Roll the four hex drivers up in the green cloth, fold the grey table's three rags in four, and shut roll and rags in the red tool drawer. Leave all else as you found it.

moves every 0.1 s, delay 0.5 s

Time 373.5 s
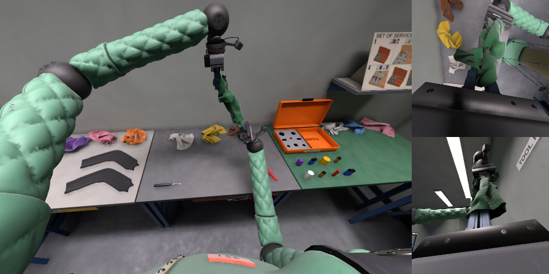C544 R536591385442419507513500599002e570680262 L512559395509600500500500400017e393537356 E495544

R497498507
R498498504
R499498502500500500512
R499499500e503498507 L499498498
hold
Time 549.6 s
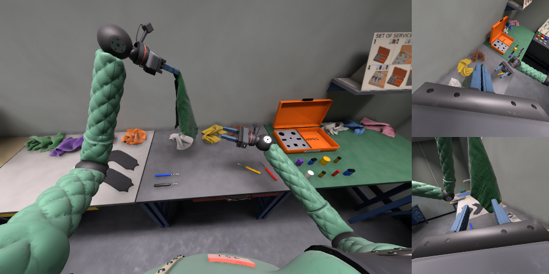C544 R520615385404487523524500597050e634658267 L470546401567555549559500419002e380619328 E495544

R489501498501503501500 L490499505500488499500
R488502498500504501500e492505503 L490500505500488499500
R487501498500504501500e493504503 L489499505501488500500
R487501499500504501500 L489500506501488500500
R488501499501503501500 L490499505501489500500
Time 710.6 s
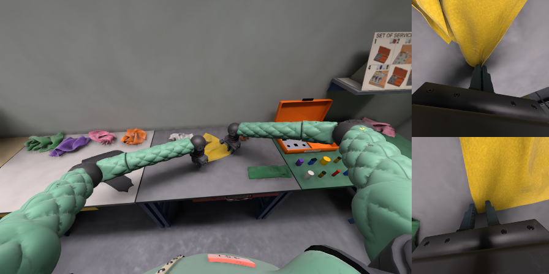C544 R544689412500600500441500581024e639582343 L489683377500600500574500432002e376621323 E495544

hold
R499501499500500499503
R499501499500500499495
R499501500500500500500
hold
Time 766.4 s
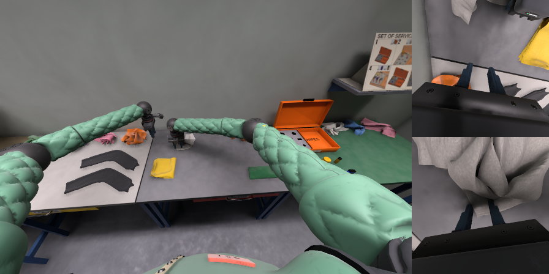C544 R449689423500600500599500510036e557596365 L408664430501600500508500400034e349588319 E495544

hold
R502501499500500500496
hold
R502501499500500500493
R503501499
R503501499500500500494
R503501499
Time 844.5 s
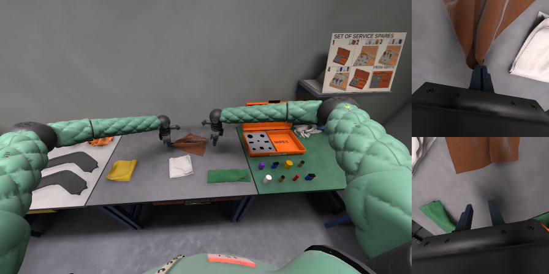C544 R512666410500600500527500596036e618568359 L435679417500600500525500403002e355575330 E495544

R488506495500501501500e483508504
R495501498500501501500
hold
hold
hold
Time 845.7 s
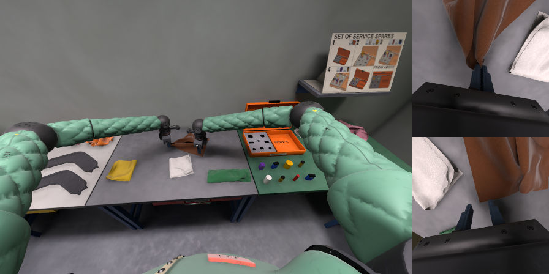C544 R491677404500600500531500595036e603575364 L435679417500600500525500403002e355575330 E495544

R501500499
R501503499
R501508499
R501512500
R501516500
R501518500
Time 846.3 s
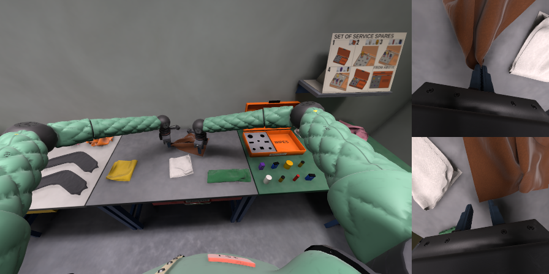C544 R492677404500600500531500595036e603575364 L435679417500600500525500403002e355575330 E495544

R501517499
R501514499
R502510499
R502506500
hold
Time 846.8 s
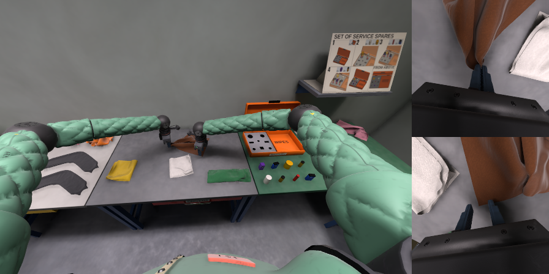C544 R492684405500600500531500595036e602580363 L435679417500600500525500403002e355575330 E495544

hold
hold
R501501499500500500493
hold
R502501499
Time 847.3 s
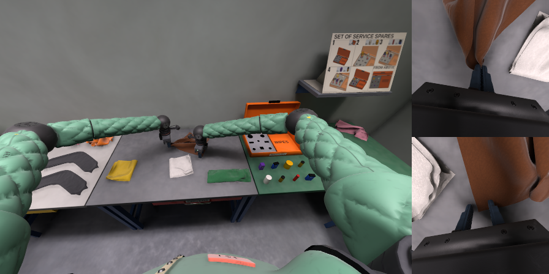C544 R492689405500600500531500595035e601583363 L435679417500600500525500403002e355575330 E495544

R501501499
R501501499499500500495e492502502
hold
R502501499500500500491
R502501499
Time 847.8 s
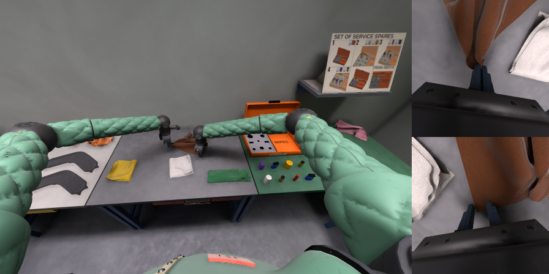C544 R492689405500600501531499595028e601583363 L435680417500600500525500403002e355575330 E495544

R502501499
R501501499499500500496
R502501500
hold
hold
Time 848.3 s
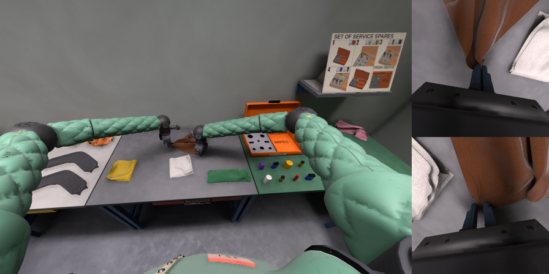C544 R492689405500600501531499595015e601582363 L435679417500600500525500403002e356575330 E495544

R501501499500500500497
hold
R501501499
R501501500
R502501500500500500495
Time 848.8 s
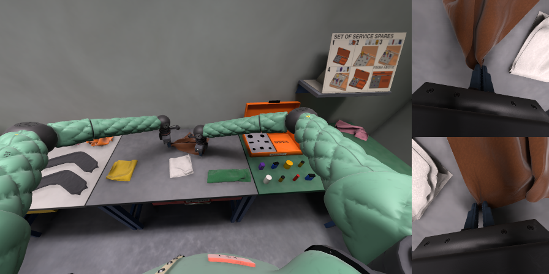C544 R492689406500600500531500595011e600582363 L435679417500600500525500403002e355575330 E495544

hold
hold
hold
R501501499
hold
hold
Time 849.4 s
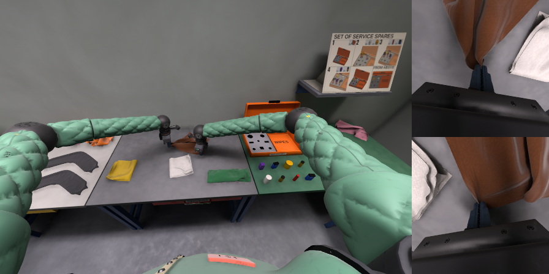C544 R492689406500600500531500595002e600582363 L435679417500600500525500403002e355575330 E495544

R501498499500499500500 L501498499500502500500
R501495499500498500500 L501497499500504500500
R502488500500496500500 L501495499500508500500
R502481501500495500500 L501492500500511500500e506498505
R502474502500494500500 L501488500500514500500e506496506
R503471503500493500500 L501485501500516500500e506495506
R504468506500492501500 L501483500500517500500
R505469506500492501500 L502481501500516500500
R506467507500494500500e500486503 L504478501500510500500
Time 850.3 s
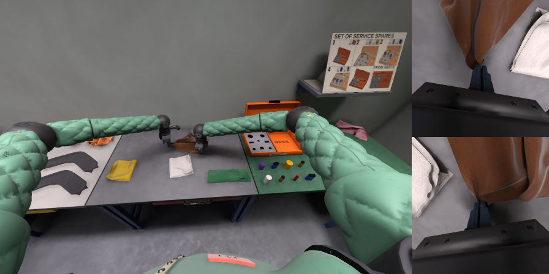C544 R493685406500600500527500596002e601579363 L435678417500600500515499401002e355574330 E495544

R508466508500495500500e501483503 L506475502
R511463510500495500500 L509469503500499501500
R515461511500495500500 L513463504500497501500
R518460512500496500500 L517459503500496500500e511486511
R521460513500496500500 L520457503500496500500e512483512
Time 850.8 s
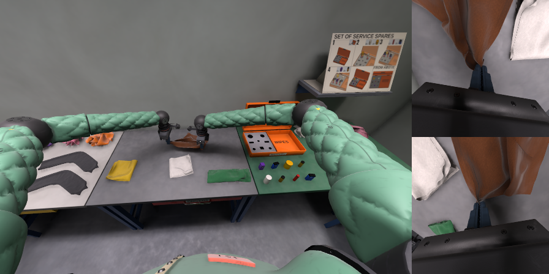C544 R494670410500600500514500599002e605571364 L436670418501600500489500401002e354569331 E495544

R522461513500496500500 L521457504500496500500
R522463512500496500500e508485498 L521460504500496500500
R522464512500497500500e509485497 L520462503500496500500
R521466510500497500500e508487497 L521465503500497500500
R521469508500497500500e509490496 L521469502500498500500
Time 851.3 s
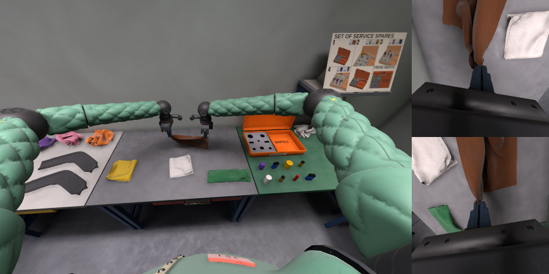C544 R502651416500600500506500600002e612560363 L442652420500600500494500400002e356560333 E495544

R522467508500497500500e509488496 L522467503500498500500
R524470507 L523469502500498500500
R524471506500498499500 L524472501500498500500
R524472506500498499500 L524472502500498500500
R525474507500498500500 L525474503500498500500
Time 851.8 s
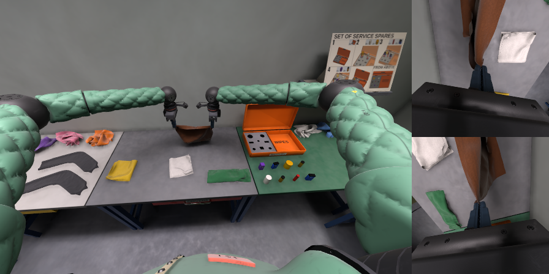C544 R512634422500600500500500600002e621551359 L453634422500600500500500400002e360553338 E495544

R526479506500498500500 L525479502500498500500
R526482505500498500500e508495495 L526482502500498500500e525496515
R526484504500498500500e508495495 L526484502500498500500e527496515
R527486505e508498495 L526485502e528497515
R527489504500499500500e508502495 L526489501e526501513
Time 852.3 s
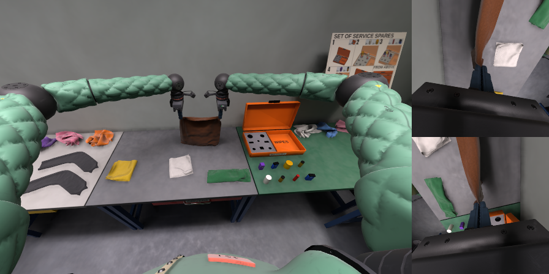C544 R525620426500600500497500600002e629545355 L464620424500600500503500400002e368547343 E495544

R527490503e507500495 L526490501500499500500e527502514
R524492502500499499500 L524492501e527503513
R521494502 L521494501e524504511
R515495501 L515496501e520506509
R509496500 L509497500e516505507
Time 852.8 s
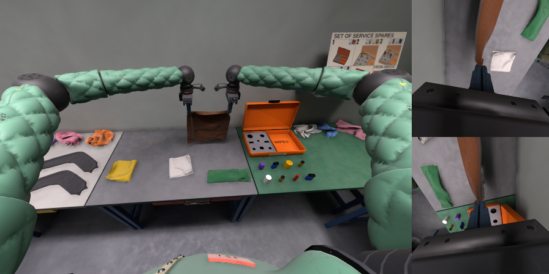C544 R539613429500600500494500600002e637541349 L478612425500600500506500400002e377543348 E495544

R503498499
hold
hold
hold
hold
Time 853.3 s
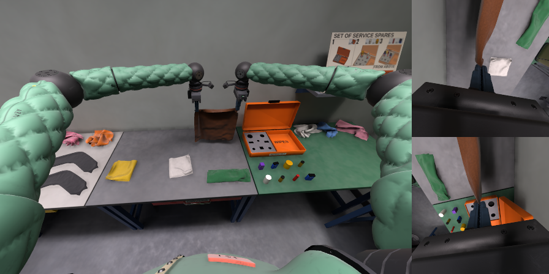C544 R548611430500600500493500600002e642540345 L487610426500600500507500400002e385542352 E495544

L500499499
hold
R497497498 L500499499
hold
hold
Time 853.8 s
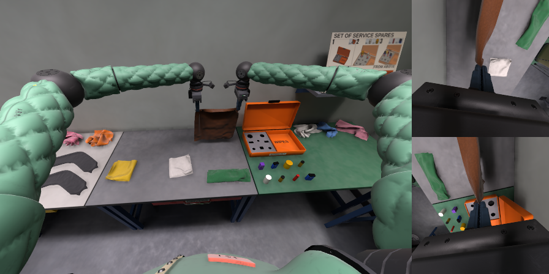C544 R549610430500600500493500600002e642540345 L488610426500600500507500400002e385542352 E495544

hold
hold
hold
hold
hold
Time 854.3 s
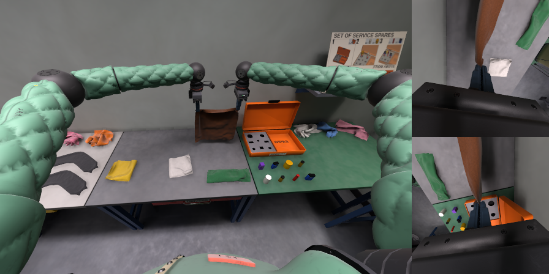C544 R548610430500600500493500600002e642540345 L488611427500600500507500400002e385542352 E495544

hold
R499498499
hold
hold
hold
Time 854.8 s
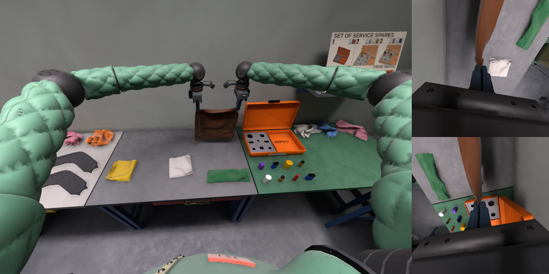C544 R548610430500600500493500600002e642540345 L488611426500600500507500400002e385542352 E495544

hold
hold
hold
hold
hold
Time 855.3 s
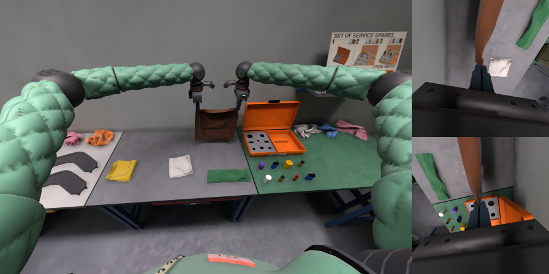C544 R548610430500600500493500600002e642540345 L488611426500600500507500400002e385542352 E495544

hold
hold
L499499498
R500501499 L499501498
R501504498 L499504498
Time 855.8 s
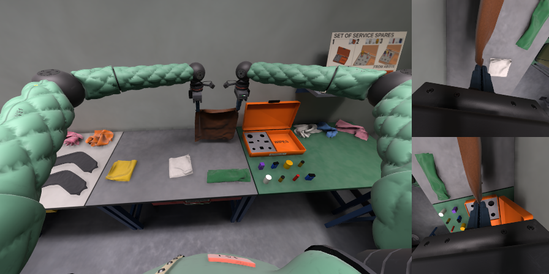C544 R548610430500600500493500600002e642540345 L488611426500600500507500400002e385542352 E495544

R502509498 L499509498
R502513498 L499514498
R503517498 L499517497
R503518496 L499518496
R502518493502500501500 L499517493502500500500
R501515489503499501500 L499516489503500500500e502510501
R501514484504500500500e504508498 L499515484504499500500e498508499
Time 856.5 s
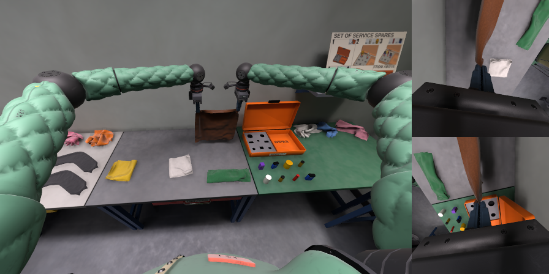C544 R549613430500600500493500600002e643542345 L488614426500600500507500400002e385544352 E495544

R501513481503500500500e504506498 L499513481504500500500e498509499
R500513481503500500500 L499513481503500500500e498510499
R501515482503500500500 L500515482503500500500
R501515484504500500500 L500515484503500500500
R501513484504500500500e503507497 L500514484503500500500
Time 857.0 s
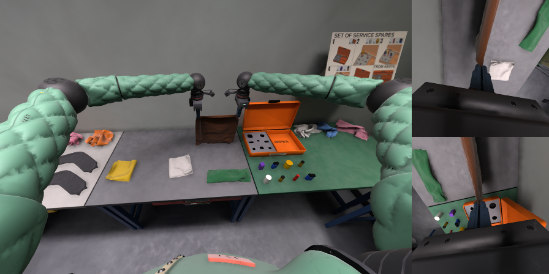C544 R551622427499600502493497600002e646545342 L488623423500600502507502400002e383547351 E495544

R500514483504500500500e502505498 L500514484504500500500
R500513483503500500500 L500513483504500500500
R500515483503500500500 L500516481503500500500
R500514484 L500514484502500500500
R501516484502500500500 L500516484502500500500
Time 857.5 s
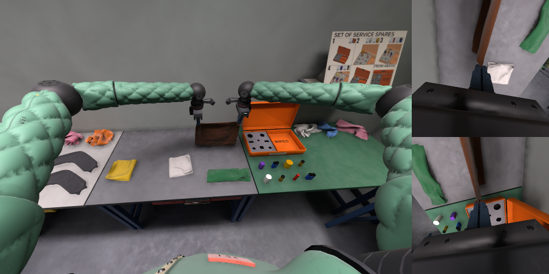C544 R551630419499600509493491599002e651548338 L489630415500600508507508401002e379550350 E495544

R500516484502500501500 L500516484502500500500
R501515484503500500500 L500515484502500500500
R500514482 L500515483502500501500
R500512482 L500513482
R500512481 L500512481500500500500
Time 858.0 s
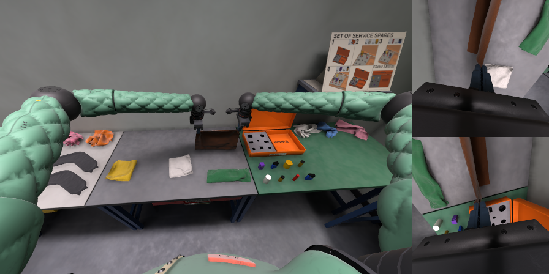C544 R552639411499599513493487599002e654552335 L489639407500599514507514401002e377555348 E495544

R501512480499500500500 L500512480499500499500e502509500
R501511480498500500500 L500511480498500500500
R501511479497500500500e500503500 L500511479497500500500
R501510478497500500500e498504501 L501510478497500500500
R500507480497500500500 L500508480497500500500
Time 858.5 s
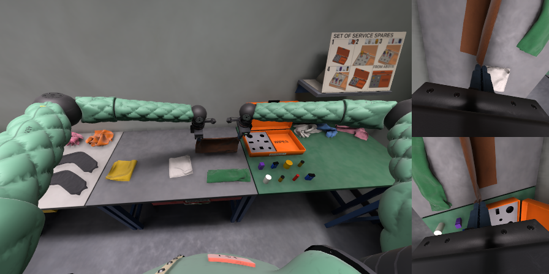C544 R552647403499599516493484598002e657556332 L490647399499599516507516402002e375560347 E495544

R500506482 L500506482
R500504487 L500503487498500500500
R500502491499499499500 L500502491
hold
hold
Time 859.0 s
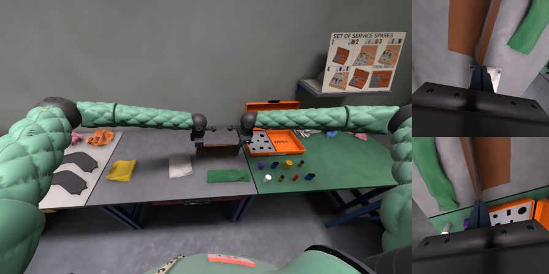C544 R553653393499599513493487599002e659558330 L490654389499599512507513401002e375563347 E495544

hold
hold
hold
hold
hold
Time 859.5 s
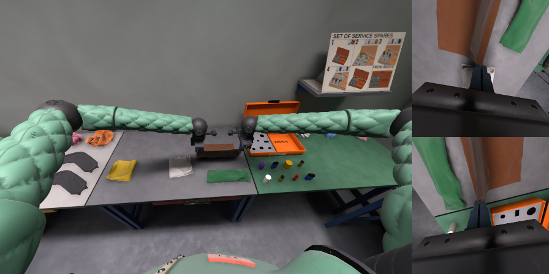C544 R553656389499599510493490599002e660559329 L490656385499599510507510401002e374564347 E495544

L498498498
hold
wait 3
R499499497 L499499497
R499499494 L499499495
R498499490 L498500491
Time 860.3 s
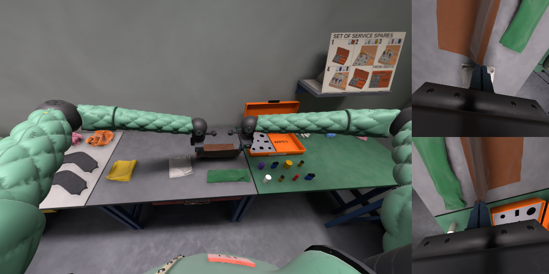C544 R553655389499599510493490599002e660559329 L490656384499599510507510401002e374564346 E495544

R498499488 L497500488
R497501485 L496501484
R497502483499500500500 L495502483
R498502483498500500500 L496503483498500500500
R498502485498500500500 L497502486497500500500
R498502489498500500500 L498501489
R499501493 L498501493499500500500
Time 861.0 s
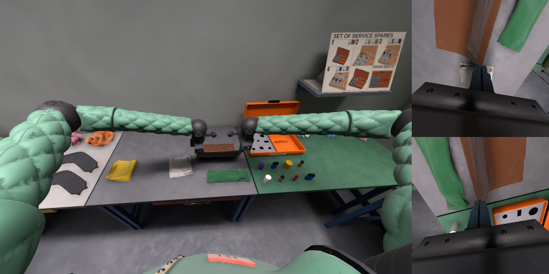C544 R553656385499599511493489599002e661559328 L490656381499599510507510401002e373565345 E495544

L498500496
hold
L499498498
hold
hold
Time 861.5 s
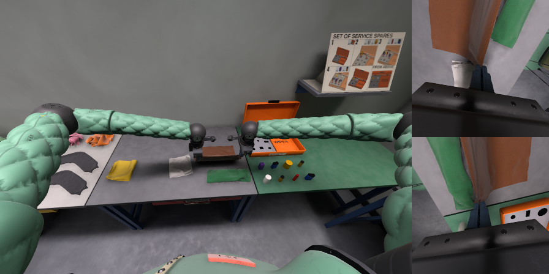C544 R552658379499600508493492599002e662561327 L489658375499600508507508401002e371566344 E495544

hold
R499499500499500499500 L498499501499499500500
R497499503 L497499504
R496499507498501500500 L496499508498500500500e502498502
R495499511498502500500e488500513 L494499512498500499500
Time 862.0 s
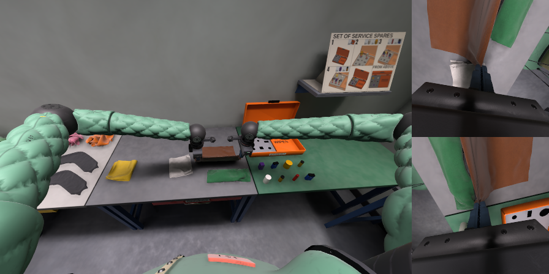C544 R552658378499600507493492599002e662560327 L489658374499600507507507400002e371566344 E495544

R495500514497502500500e486500515 L494499515497500499500
R494501516497501499500e485502516 L494501516497500500500
R495502515496502499500e485505515 L495502516496500500500
R497504514495503499500e485503515 L497503515495500500500
R499507512494503499500 L498506513493500499500
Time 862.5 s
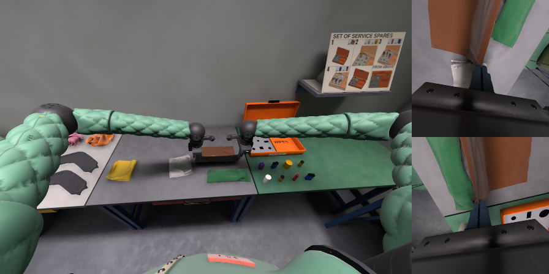C544 R551658381499600505494495600002e660560329 L487658377500600505507505400002e371565344 E495544

R499510511493503499500 L498509512492500499500
R499511511492504499500 L497511512491500499500
R498511511493504499500 L498512512491500500500
R498510512493503499500 L498511512492500500500
R498510512493503499500 L498510512492500500500
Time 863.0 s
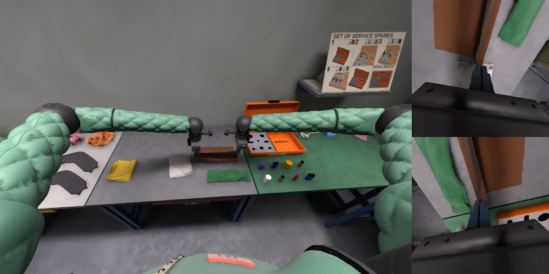C544 R549660389501600496498504600002e654561335 L486660386500600496507496400002e373567345 E495544

R499509512494502499500 L498509513492500499500
R499510512494502499500 L498510512492500499500
R499509513494503498500 L498509513492500499500
R498508513494503498500 L498509513493500500500
R498507513494502499500 L498508512493500500500
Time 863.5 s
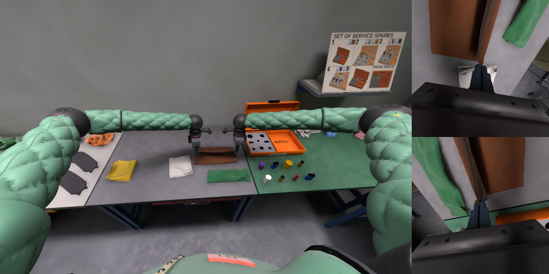C544 R549667396501599483504517598002e647565341 L485666392501598480507480402002e378572347 E495544

R499507510495502499500 L498507509494500500500e520510506
R499504507496502499500 L498504507496500499500e516507505
R499502504 L499501504498500500500
hold
R499498499500500500500 L499499500
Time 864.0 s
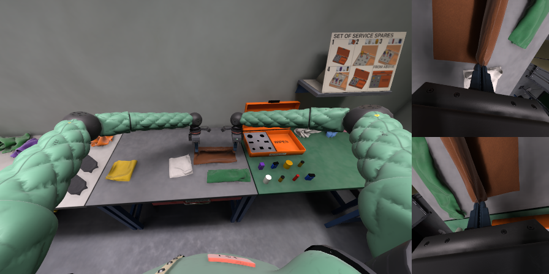C544 R548672402502596472509528596002e639569346 L485672399502594466507466406002e385578348 E495544

R500498499 L499499499
hold
hold
R499498499
hold
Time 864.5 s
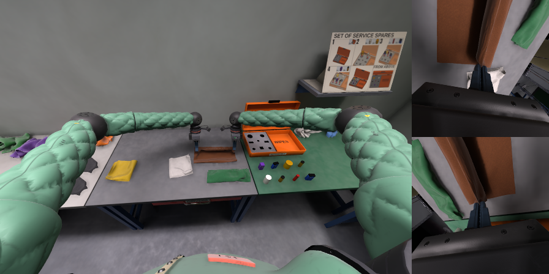C544 R548674405502595468511531594002e637570347 L485673402503593463507463407002e388578349 E495544

R499498499 L498499499
R499500500499500500500 L498500501499500500500
R499502502498500499500e486503509 L498502503497500500500
R499504505497500499500 L499504506496500499500
R498505508496500499500 L498506509495500499500
R499507509495500500500 L498507511494500500500
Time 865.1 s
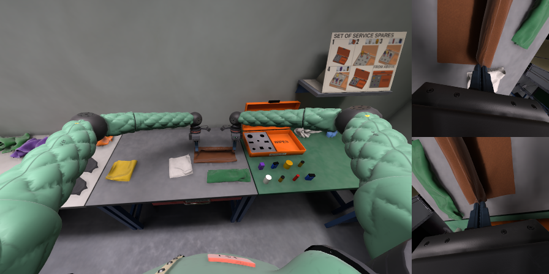C544 R548674405502595468511531594002e637570347 L485674402502593463507463407002e388579349 E495544

R499507509494500500500 L498508511494500500500
R499507509494500499500 L498508511494500500500
R498507509495500499500 L498508511494500499500
R498508509496499499500 L498508511494500500500
R499508509496499500500 L498509511495500500500
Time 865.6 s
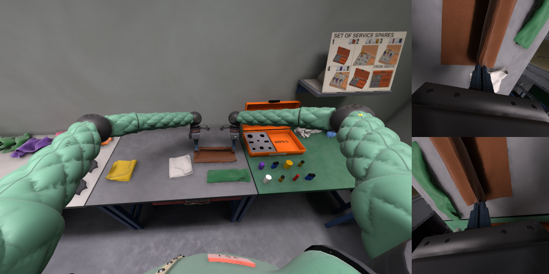C544 R548677408502593462511537592002e632572350 L484676406503589455506455411002e393582350 E495544

R499508510497498500500 L498509512497500500500
R499508510498498501500 L498508511498500500500e533510505
R499507508498499500500 L498507510498500500500
R499505505498499500500 L498505507
R499503503 L498504504499501500500
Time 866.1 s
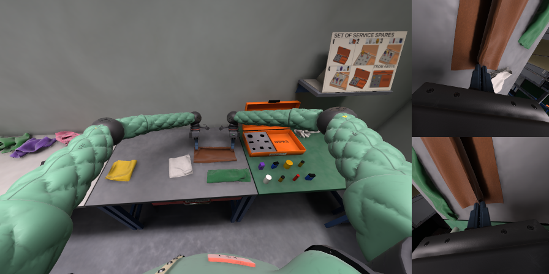C544 R547681413503589454510546588002e623576354 L484681412504584446506446416002e403587352 E495544

R499500502 L498501502
hold
hold
hold
R500497499500500500510 L499497499500500500510
